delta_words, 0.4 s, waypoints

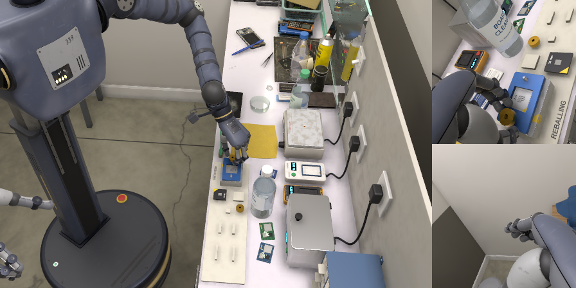R -290 597 351, 83 54 -13, -13 -3 -99, 96, tips 15 -12 123, 21 106 124, 4 106 125, -13 107 122, -28 104 102. L 57 1037 894, -1 100 0, -69 0 72, 27, tips 15 -26 124, 24 -67 125, 6 -68 125, -10 -40 66, -22 -39 60. Base. Camera 1097, 0 74 68, 100 -1 0

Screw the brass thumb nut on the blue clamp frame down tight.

R right 0 L right 2 near 1 tipaway 1 ccw 52 close 1t500500500i500500500m500500500r500500500l501500500 B500500500
